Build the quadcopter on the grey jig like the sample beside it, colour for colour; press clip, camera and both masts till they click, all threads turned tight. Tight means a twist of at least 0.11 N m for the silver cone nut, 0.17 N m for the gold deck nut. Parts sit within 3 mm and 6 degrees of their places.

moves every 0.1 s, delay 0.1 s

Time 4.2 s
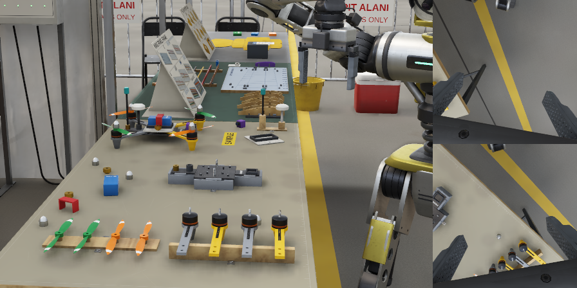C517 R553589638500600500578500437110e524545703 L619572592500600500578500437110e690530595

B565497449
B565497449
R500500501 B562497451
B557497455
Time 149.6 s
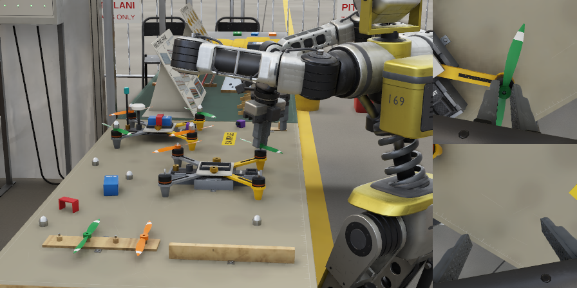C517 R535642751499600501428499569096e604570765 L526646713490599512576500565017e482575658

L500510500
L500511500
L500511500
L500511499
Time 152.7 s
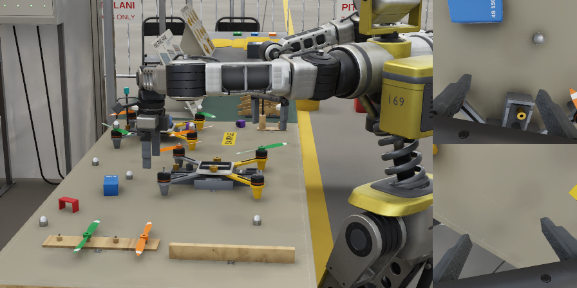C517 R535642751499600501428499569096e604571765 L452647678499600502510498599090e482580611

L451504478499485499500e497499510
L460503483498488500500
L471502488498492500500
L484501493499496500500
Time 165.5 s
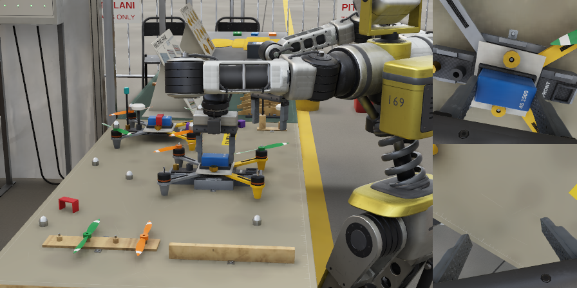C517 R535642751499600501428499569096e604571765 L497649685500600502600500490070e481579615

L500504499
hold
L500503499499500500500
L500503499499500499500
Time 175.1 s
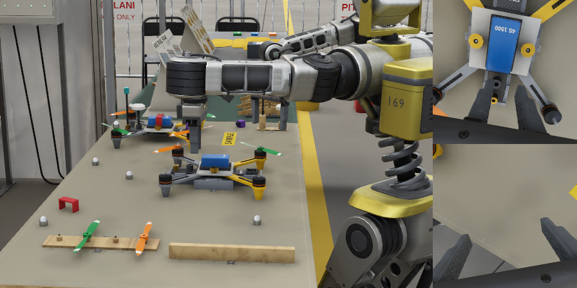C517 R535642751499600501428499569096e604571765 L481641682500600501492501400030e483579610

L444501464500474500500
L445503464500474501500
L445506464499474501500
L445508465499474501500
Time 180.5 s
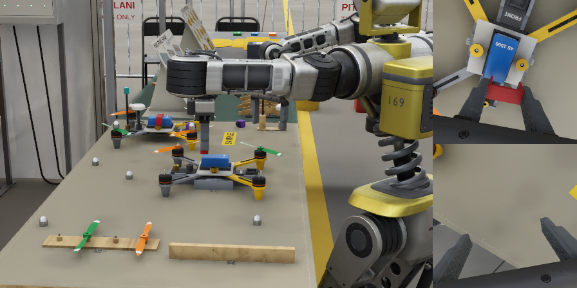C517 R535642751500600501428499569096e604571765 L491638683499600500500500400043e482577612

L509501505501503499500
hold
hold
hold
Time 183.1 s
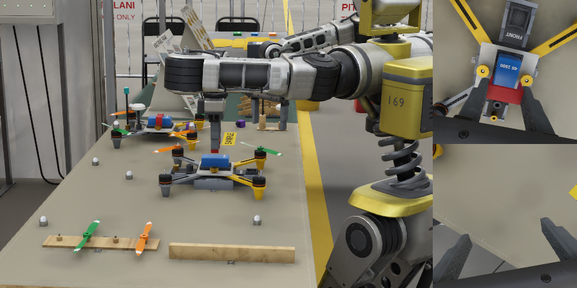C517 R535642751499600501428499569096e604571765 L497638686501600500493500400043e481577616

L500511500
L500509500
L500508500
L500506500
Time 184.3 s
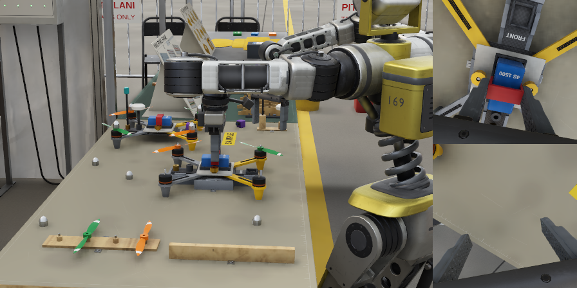C517 R535642751500600501428499569096e604571765 L497647686501600500493500400043e481579617

L500509500
L500512500
L500514500e500500504
hold
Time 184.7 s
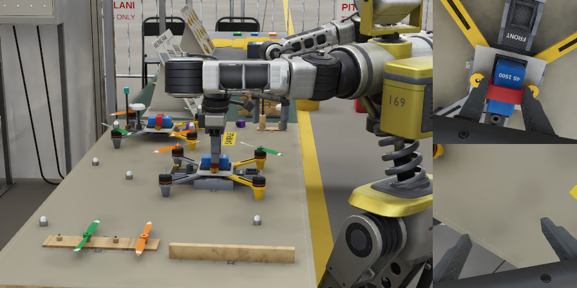C517 R535642751499600501428499569096e604571765 L497648686500600500493500400043e481579617

hold
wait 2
L499510501
L499506501
L499503501
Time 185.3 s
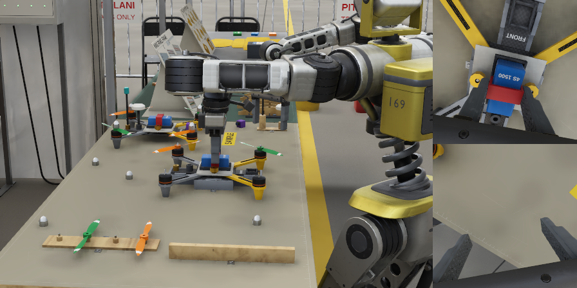C517 R535642751499600501428499569096e604571765 L497648686500600500493500400043e481579617

L499501501500500499519
hold
L500500500
hold
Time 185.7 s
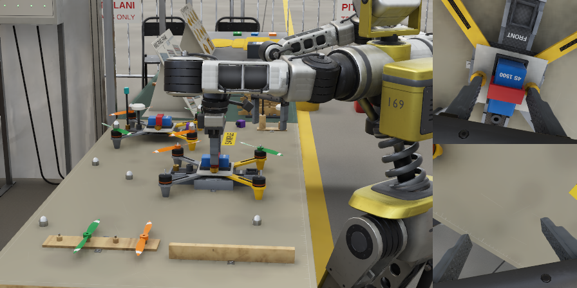C517 R535642751500600501428499569096e604571765 L496648687501600500493500400062e481579617

hold
hold
L498487501500498500500
L492475503500493501500
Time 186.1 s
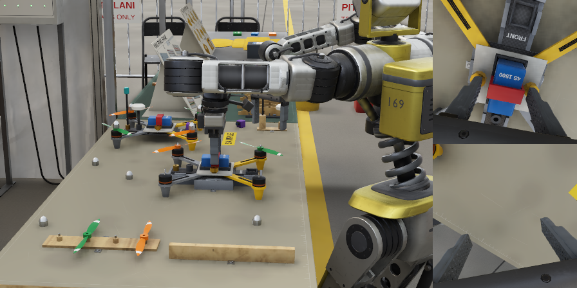C517 R535642751499600501428499569096e604571765 L496647686501600500493500400062e481579617

L477477510503478504500
L461488517505463506500
L451496520507454507500
L449499522509451506500e498496510
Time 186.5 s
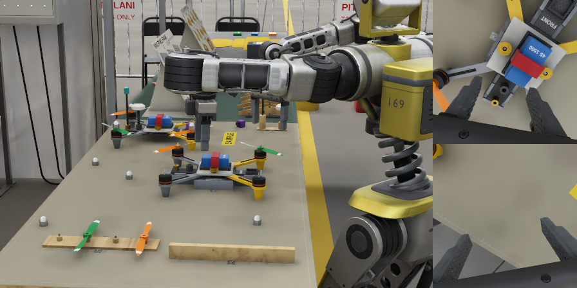C517 R535642751500600501428499569096e604571765 L482639692492600505540508409062e481577618

L448500522511451506500
L447500522512451505472
L447501522514451504500
L447502523516451504500
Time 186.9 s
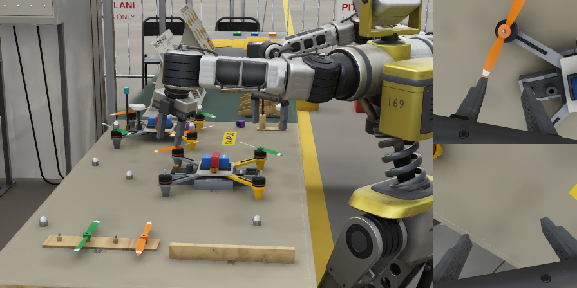C517 R535642751499600501428499569096e604571765 L459639701479597511589524462034e479577624

L448504523518451503500
L448507522520452502500
L447514522522453501500e498507524
L448520522523455500500
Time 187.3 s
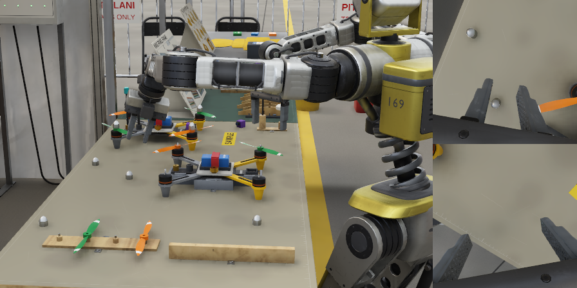C517 R535642751499600501428499569096e604571765 L439641710467593518592527528034e479579631

L452523521522459500500
L457521519521463499500
L466516515518470499500
L475512511514478500500
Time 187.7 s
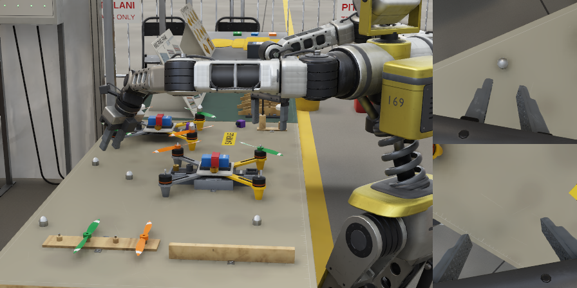C517 R535642751499600501428499569096e604571765 L420650718457587523560508580034e479584643

L486507507508489500500
hold
hold
hold
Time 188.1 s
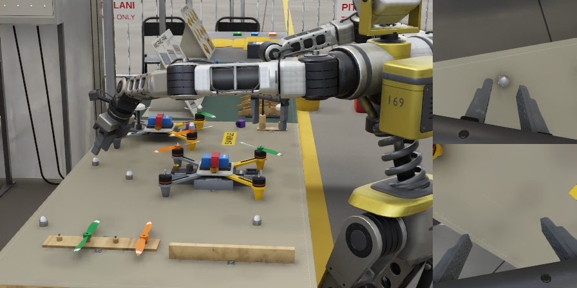C517 R535642751500600501428499569096e604571765 L415652720454585525547500588034e480588648

L496507502
L492514504
L491517505
L491515505
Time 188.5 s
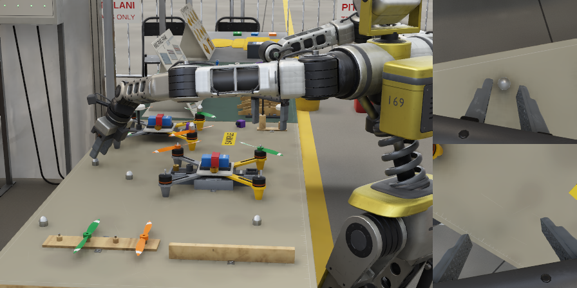C517 R535642751500600501428499569096e604571765 L413656721454585525548500588034e480590651

L493513504
L495511503
hold
L499502500500499500500
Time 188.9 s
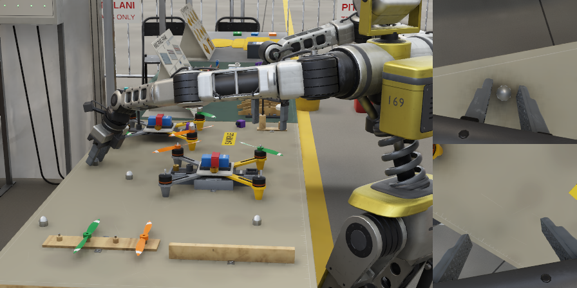C517 R535642751500600501428499569096e604571765 L410661723454585525548500588034e483595658

hold
L500500500500500500466
hold
hold
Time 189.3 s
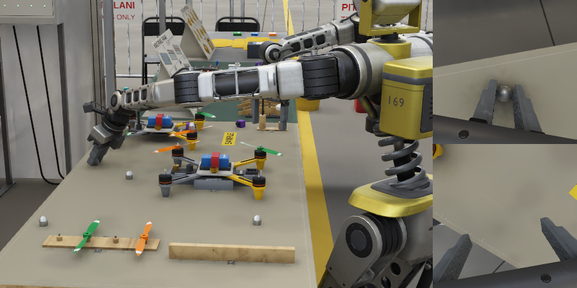C517 R535642751500600501428499569096e604571765 L410661722453585525547500588018e483595658

hold
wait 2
L506491499
L514482498
L527479497
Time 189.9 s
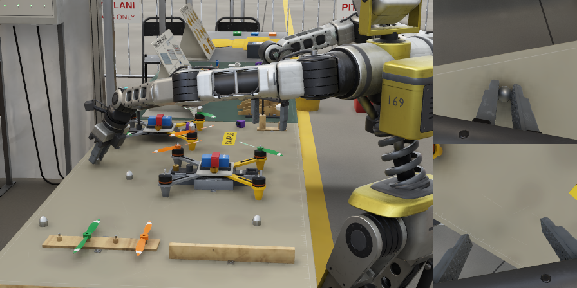C517 R535642751500600501428499569096e604571765 L411659722453585525547500588018e482594657

L539482495
L548483494
L552482494
Re500500500 L553482494e498485478
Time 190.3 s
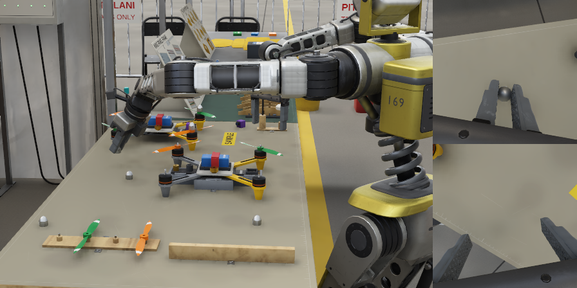C517 R535642751500600501428499569096e604571765 L429651720453585525547500588018e479586643

L553483494
L553483494
L553482495
L550484495
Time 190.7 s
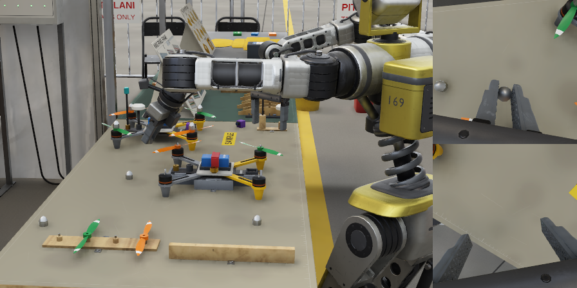C517 R535642751500600501428499569096e604571765 L454642718453585525547500588018e478580633

L545487495
L536490496
L527492498
L516496499
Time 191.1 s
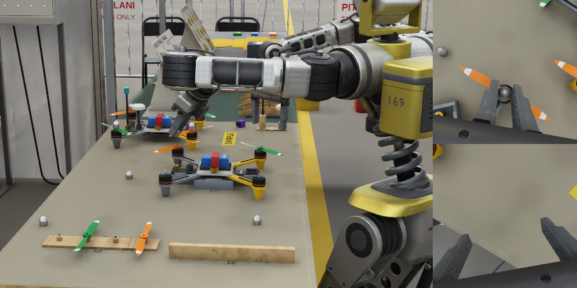C517 R535642751500600501428499569096e604571765 L470637716453585525547500588018e478579633

hold
hold
hold
L496503502
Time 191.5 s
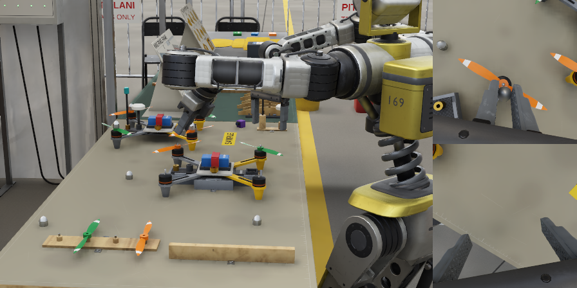C517 R535642751500600501428499569096e604571765 L472637716453585525547500588018e478579633

L493506504
L492509504500500501500
L493511504e500501505
L496512503
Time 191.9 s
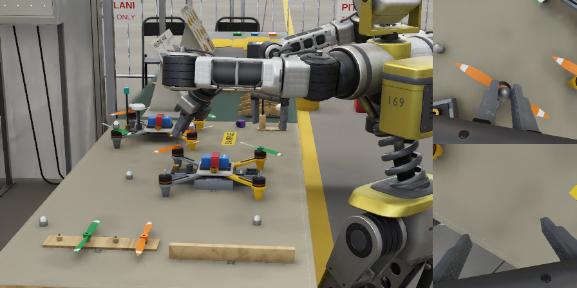C517 R535642751500600501428499569096e604571765 L469640717453585525547500588018e478580634

L499510502
L499509500
L499506500
L500504500
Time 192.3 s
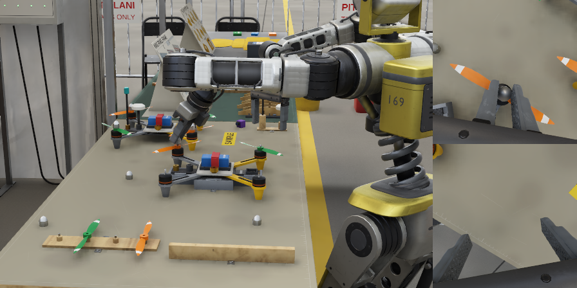C517 R535642751499600501428499569096e604571765 L468643718453584525547500588018e478580636

hold
hold
L500501500500500500516
hold
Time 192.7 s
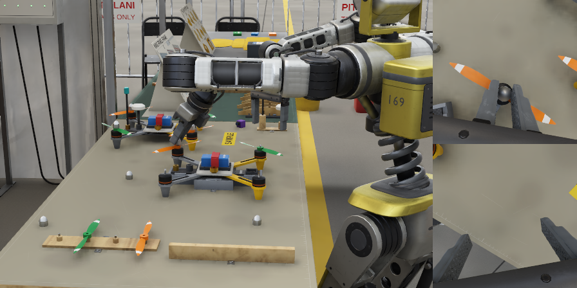C517 R535642751499600501428499569096e604571765 L468644718453584525547500588023e478581636

hold
hold
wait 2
L500495500
L500489500
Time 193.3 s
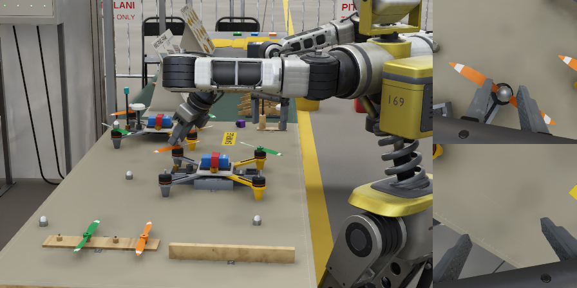C517 R535642751500600501428499569096e604571765 L468645718453584525547500588034e478581636

L500483500
L498480498500500499500
L489483491498499494500
L479491482496497489500
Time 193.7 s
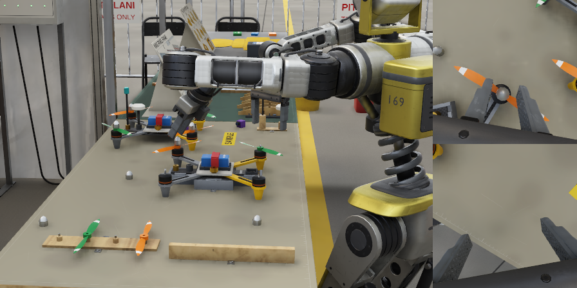C517 R535642751499600501428499569096e604571765 L467637717454585525547500588034e478578633

L469501474494496485500
L465509470492495482500
L463515468491495481500
L464519469492495482500e500503501
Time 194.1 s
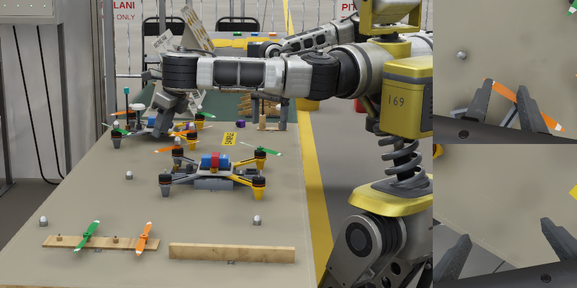C517 R535642751499600501428499569096e604571765 L456638707471594515542498591034e479579627

L469523472493496484500e499505507
L475524477493496487500e499508512
L481523483494497491500e500507513
L486518488496498494500
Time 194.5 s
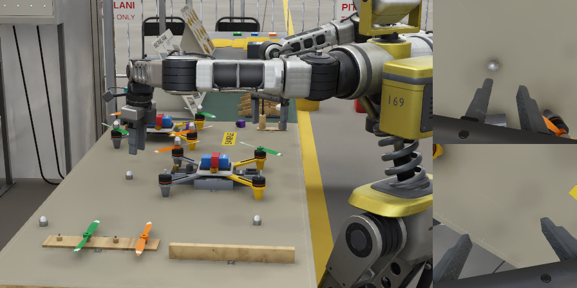C517 R535642751499600501428499569096e604571765 L443647695494600504535499594034e479581630

L492509494
L498503498
L500500500500500500500
hold
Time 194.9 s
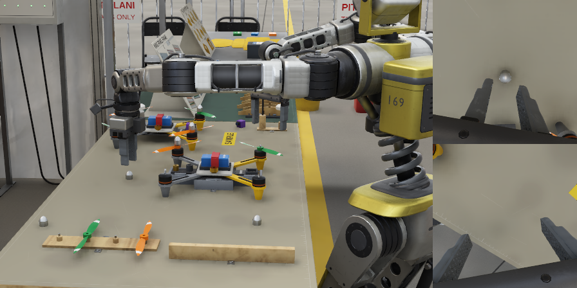C517 R535642751500600501428499569096e604571765 L439652692500600500534500594034e478583633

hold
L499508501
L499515501
L499519501
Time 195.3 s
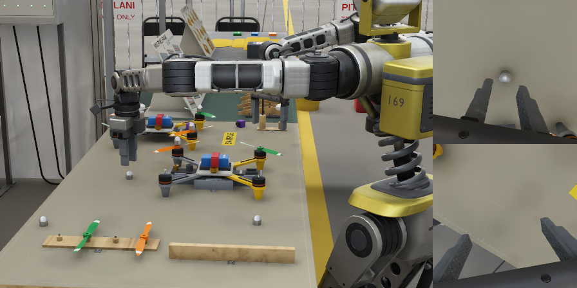C517 R535642751499600501428499569096e604571765 L439654692500600500534500594034e478584634

L500519501
L500516500
L500512500
L500507500
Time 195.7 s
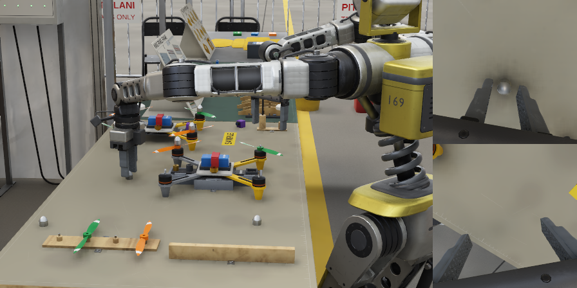C517 R535642751500600501428499569096e604571765 L439661692500600500534500594034e478587636

hold
hold
L500499500500500500466
hold
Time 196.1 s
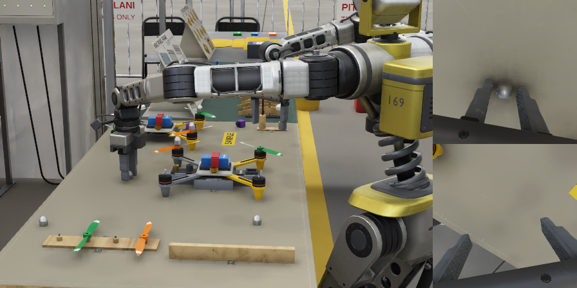C517 R535642751500600501428499569096e604571765 L439662692500600500534500594034e478587636

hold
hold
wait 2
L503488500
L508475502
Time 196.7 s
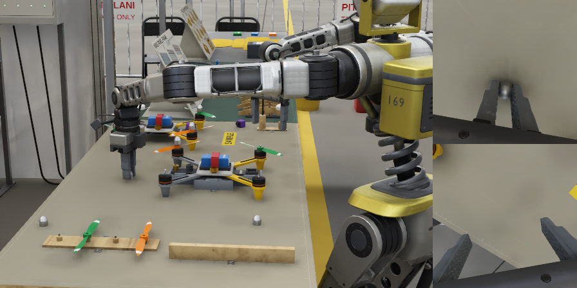C517 R535642751500600501428499569096e604571765 L439662692500600500534500594017e478587636

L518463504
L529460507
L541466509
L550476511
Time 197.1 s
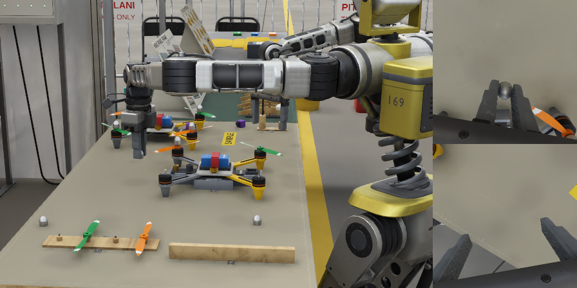C517 R535642751500600501428499569096e604571765 L448646695500600500534500594018e479582631

L556486513
L559493513e500494503
L561497513e500492508
L561497514e500495513
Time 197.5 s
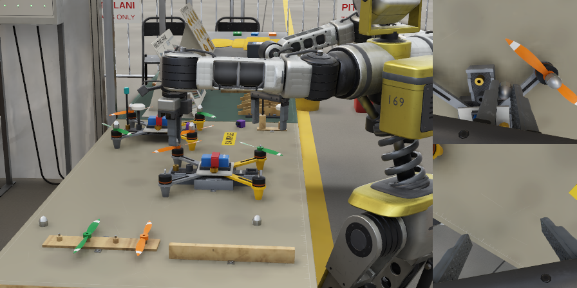C517 R535642751500600501428499569096e604571765 L476641701499600500534500594017e479578629

L561497514e499498517
L561497514500499499500e500497525
L561497514e501494529
L559497513
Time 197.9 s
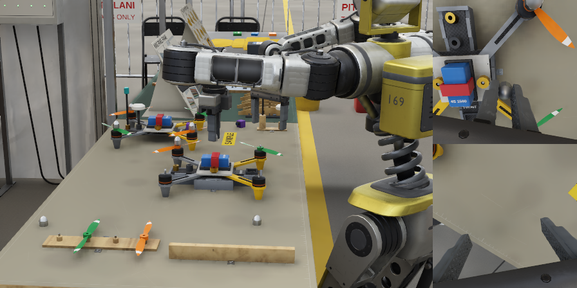C517 R535642751500600501428499569096e604571765 L502639707500600500533500594017e479576639

L555496513
L550497511
L540498509
L529499506
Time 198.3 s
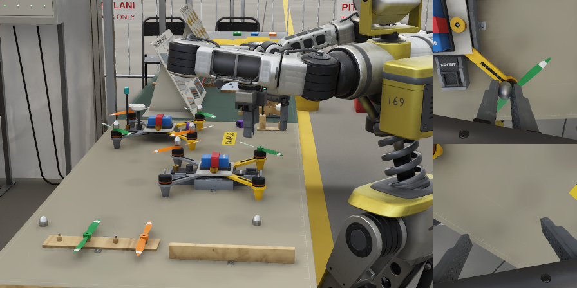C517 R535642751500600501428499569096e604571765 L523638712500600500533500594017e481575654

L516499503
hold
hold
hold
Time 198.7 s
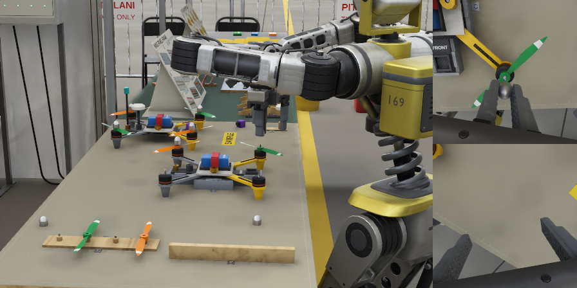C517 R535642751500600501428499569096e604571765 L527638713500600500533500594017e482574657

hold
L500506500
L500512500
L499515501
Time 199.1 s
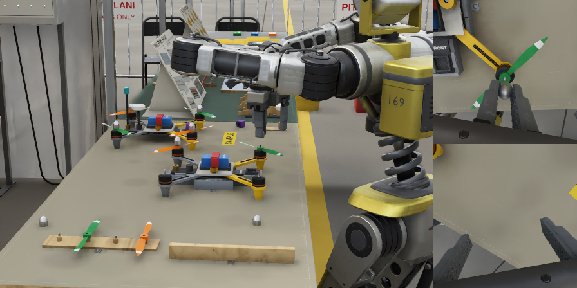C517 R535642751499600501428499569096e604571765 L527639713500600500533500594017e482575657

L499514501
L500511500
L501508499
hold
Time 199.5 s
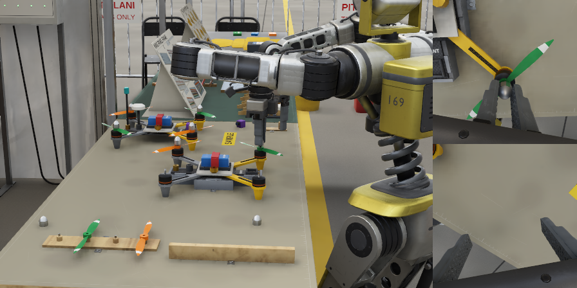C517 R535642751499600501428499569096e604571765 L527645713500600500533500594017e482578657

L500502500
hold
hold
L500500500
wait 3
L500500500500500500516
hold
hold
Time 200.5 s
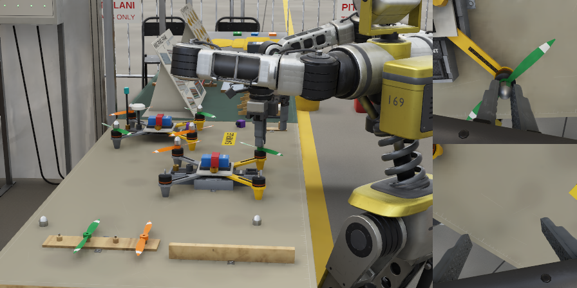C517 R535642751500600501428499569096e604571765 L527645713500600500533500594031e482578657

hold
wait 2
R500492500 L500489500
R500483500 L500478500
R500479500 L500473500
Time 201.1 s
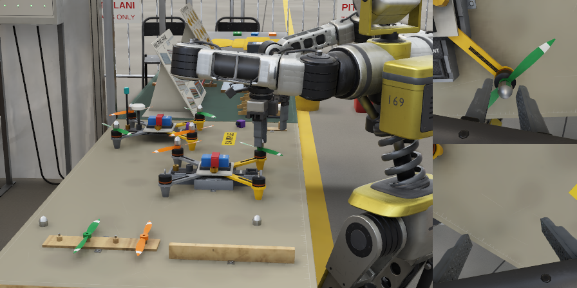C517 R535641751500600501428499569096e604570765 L527644713500600500533500594033e482577657

R500482500 L500476500
R500490500 L499485500
R500497500
L500500500
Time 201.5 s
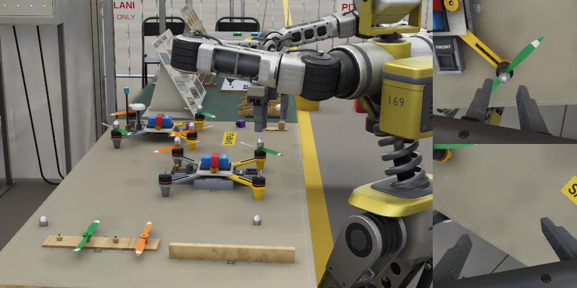C517 R535634751499600501428499569096e605567764 L527634713500600500533500594033e482573656

hold
B499500501
B492500509
B480500524
B465499542
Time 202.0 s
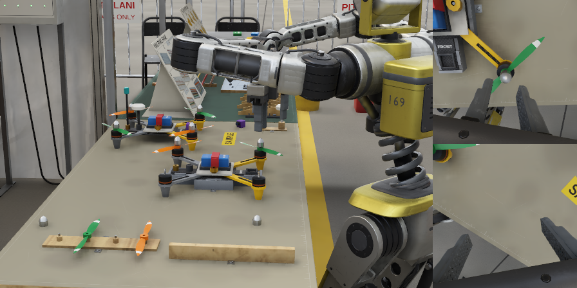C517 R534634749500600500427500568096e604567761 L527634710500600500531500595033e484573650

R500498497 B453498555
L500499498 B446497564
B443496567
R500500500 B445496565
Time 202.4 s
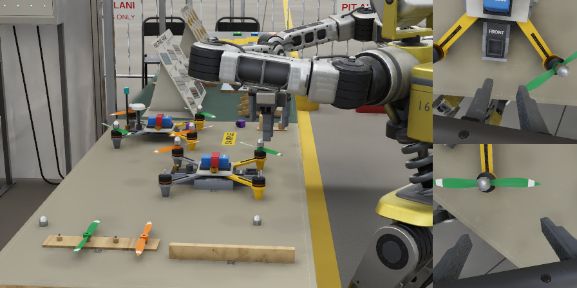C517 R534634720500600500416499555096e600567743 L533634680500600500515500599033e502573611

B452497557
B463498545
B476499530
R500501502 B491500514
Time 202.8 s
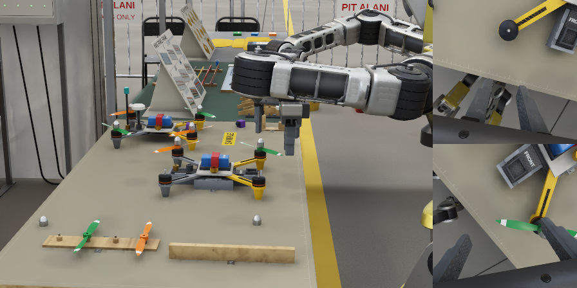C517 R537634695499600501409499542096e599567730 L542634656500600501500499600033e518573588

R500501502 L500501502 B507500509
B522500517
L498501501 B536501532
B547502545
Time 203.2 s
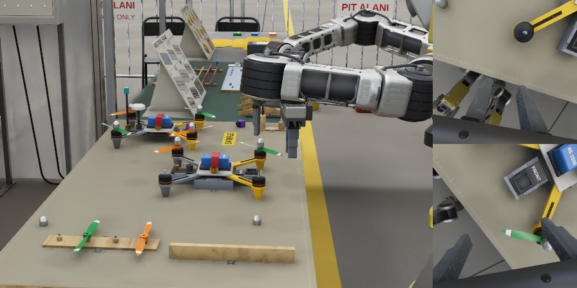C517 R534634692499600501407499537096e594567730 L541634653500600500495500600033e520573584

R498501499 B555503553
B559503557
B560503558
B556503555
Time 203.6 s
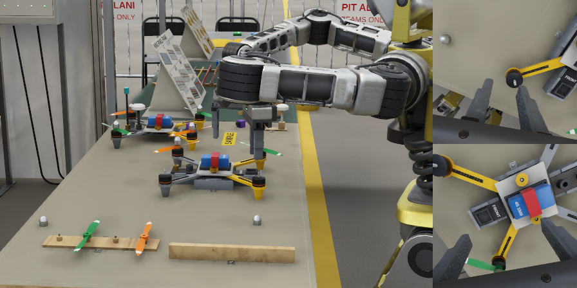C517 R501634685499600500402499521096e549567733 L515634648500600500478500598033e505573576

B549503548
B539502538
B527501526
B513500512
